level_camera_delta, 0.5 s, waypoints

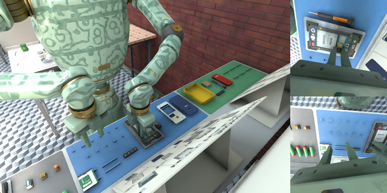R -169 436 314, 0 100 0, 60 0 80, 42. L -21 515 398, 1 100 0, 60 -1 -80, 15. Base. Camera 542, -1 64 76, 100 1 0

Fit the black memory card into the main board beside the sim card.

R499500500500498500500 L500501500500501500503 B500500500
